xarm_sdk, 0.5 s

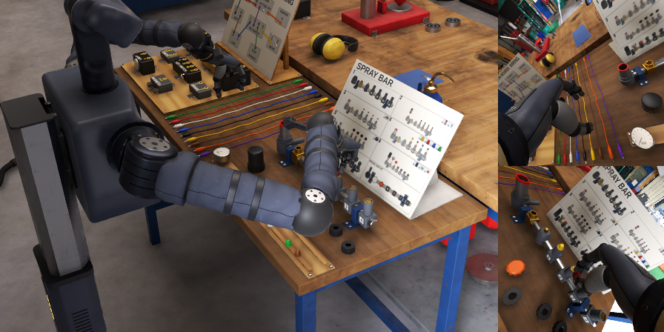R 601 -94 980, 3 2 -100, 87 50 4, 6, tips 15 35 124, 23 56 126, 7 55 126, -10 41 61, -22 40 55. L 496 327 1061, 0 0 -100, -98 -18 0, 60, tips 15 -9 124, 24 -84 125, 6 -85 126, -10 -40 66, -21 -39 60. Base. Camera -232 -1348 1985, 35 76 -55, 89 -45 -5
right.set_servo_cartesian([601.0, -94.4, 980.0, 177.7, 0.1, 120.0])
right.set_gripper_position(50)
right.move_thumb(15.1, 34.8, 124.3)
right.move_index(23.5, 55.6, 125.6)
right.move_middle(6.5, 55.2, 125.7)
right.move_ring(-10.3, 41.3, 60.6)
right.move_little(-21.7, 40.0, 54.8)
left.set_servo_cartesian([496.5, 327.4, 1061.5, -179.8, 0.0, -79.5])
left.set_gripper_position(534)
left.move_thumb(14.7, -9.0, 124.4)
left.move_index(23.9, -84.0, 125.4)
left.move_middle(5.9, -84.6, 125.5)
left.move_ring(-10.3, -40.2, 66.2)
left.move_little(-21.2, -39.5, 59.8)
base.move(0.0, 0.0, 0.0)

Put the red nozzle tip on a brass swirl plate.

right.set_servo_cartesian([615.3, -80.5, 975.7, 177.4, -0.3, 120.1])
right.set_gripper_position(0)
right.move_thumb(15.9, 39.1, 123.0)
right.move_index(22.8, 52.7, 124.7)
right.move_middle(6.3, 53.3, 124.4)
right.move_ring(-10.0, 41.3, 61.3)
right.move_little(-21.3, 40.0, 54.7)
left.set_servo_cartesian([496.2, 327.2, 1061.9, -179.8, -0.1, -79.5])
left.set_gripper_position(532)
left.move_index(23.9, -84.2, 125.4)
left.move_middle(5.9, -84.7, 125.5)
left.move_ring(-10.3, -40.2, 66.1)
left.move_little(-21.7, -39.3, 59.2)
base.move(-0.1, 0.0, 0.0)
